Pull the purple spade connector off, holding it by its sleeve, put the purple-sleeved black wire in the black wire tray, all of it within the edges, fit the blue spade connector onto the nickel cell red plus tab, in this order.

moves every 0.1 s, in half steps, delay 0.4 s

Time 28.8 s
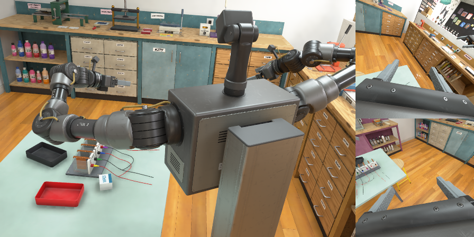C527 R589619594439555557558482579110e685568523 L446633583568532565573477435080e403635481

L490512516479468502496
L491510514479468502500
L491512512479468502495
L490512510481468502500
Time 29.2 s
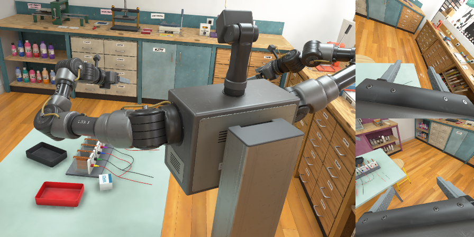C527 R589619594439555557558482579110e685568523 L443635588553544573585468458070e404632484

L490514508481466502495e504466519
L489516506483466504500e500454516
L489518504483466504495e502454517
L487520501485466505500e504458517
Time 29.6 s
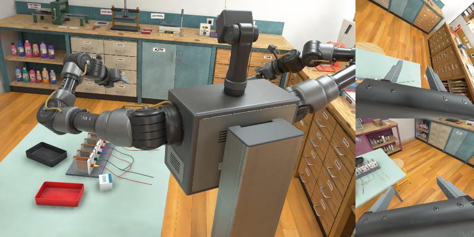C527 R589619594439555557558482579110e685568523 L441637591535556575592464483061e405629488

L486520499487464505495e508456520
L484524497487464505500e511462523
L485526495487464503495e517462526
L484532490487464503500e519462525
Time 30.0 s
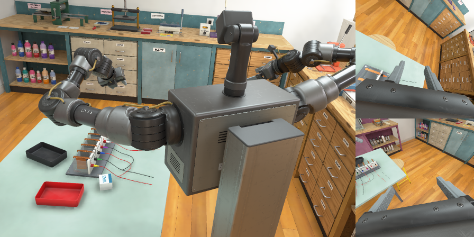C527 R589619594439555557558482579110e685568523 L439641593516566573593466510051e406621492

L484534488489464506495e518464529
L485538484490464506500e522466531
L485544482489462506495e528472533
L486550479489462506500e531468536
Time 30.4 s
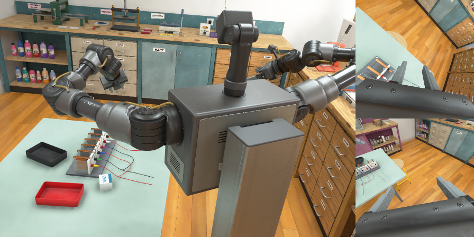C527 R589619594439555557558482579110e685569523 L436646592496573568588471537041e408613497

L489550477489464506495e533464536
L490560471489464504500e535462534
L491560467489464504500e541466538
L492566463489462506500e548474541
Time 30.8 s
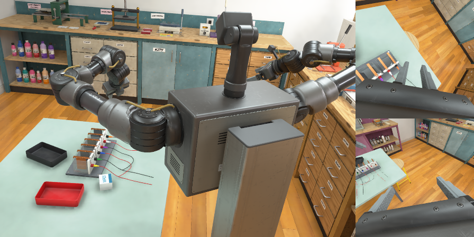C527 R589619593439555557558482579110e685569523 L433654589476577558576478561031e412607502

L497564460489462506500e554480545
L497568456489462506500e557488546
L499566457490464506500e558496544
L500566453492464508500e558504542
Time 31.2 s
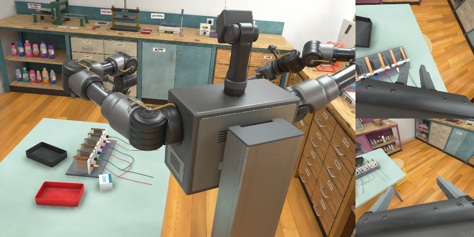C527 R589619594439555557558482579110e685569523 L430666583460580544558485580026e419599510

L501562451494464509500e562512543
L503556451494466509500e559518538
L504550456496468509500e554522533
L503538466496476507500e542520524
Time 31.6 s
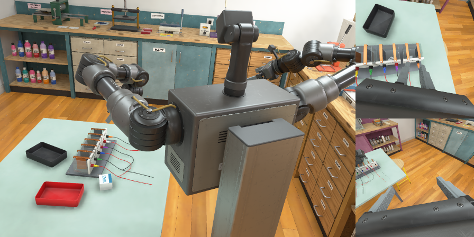C527 R589619594439555557558482579110e685568523 L430680575447581526535493593026e431597519

L504526474497482505500e533516518
L501514486e522506511
L499504494e511494505
L498500498500500500500
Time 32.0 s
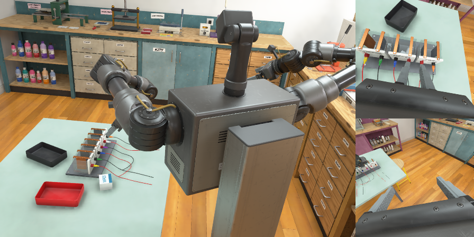C527 R589619594439555557558482579110e685568523 L430692565438578509512498599026e442600526

hold
hold
L498516502e507504504
L493532503e511518507
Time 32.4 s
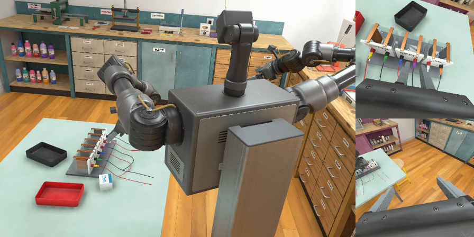C527 R589619594439555557558482579110e685568523 L430695562435576502504500600026e447601529

L491546502500502500500
L489548502
L489540502500502500500
L492530500
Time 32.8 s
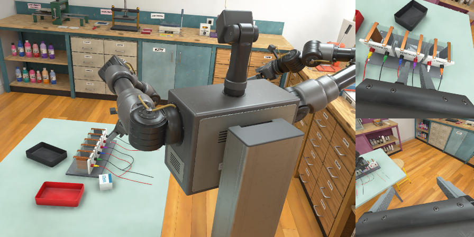C527 R589619594439555557558482579110e685568523 L430697562435576503504500600026e448601529

L494522501
L494518501
L494512501
hold
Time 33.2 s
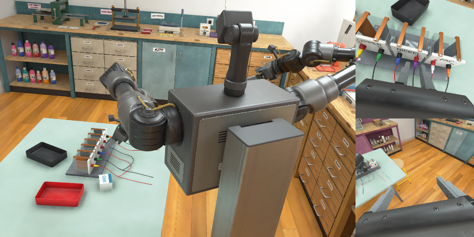C527 R589619594439555557558482579110e685568523 L428706563435576503505500600026e449608530

hold
L500498498500500500474
hold
hold
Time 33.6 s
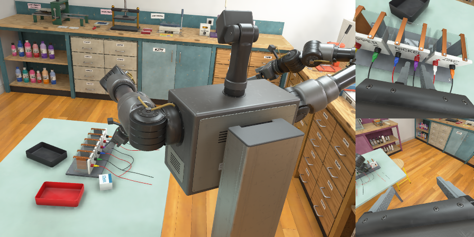C527 R590619594439555557558482579110e685568523 L427710563435576503505500600026e448611530

hold
hold
hold
L503500497
